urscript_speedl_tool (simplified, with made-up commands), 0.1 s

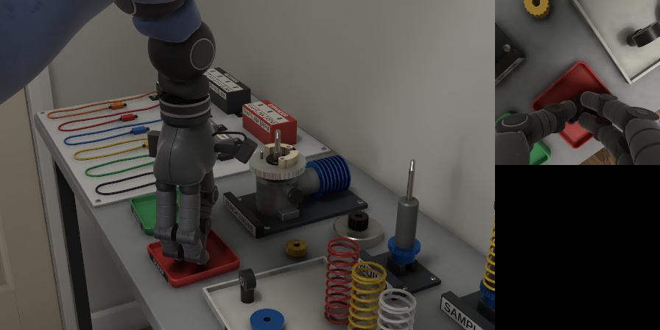R -75 501 779, 1 100 0, -29 0 -96, 3, tips 0 -13 177, 15 13 178, -15 12 179. Camera 529, 0 45 90, 100 1 0

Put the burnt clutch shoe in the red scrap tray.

speedl(in_tool([0.000, 0.000, 0.000, 0.00, 0.00, 0.00]), a=5)
rq_move(255)
set_thumb([0.000, -0.043, 0.019])
set_index([0.000, 0.027, 0.009])
set_middle([0.000, 0.040, 0.020])
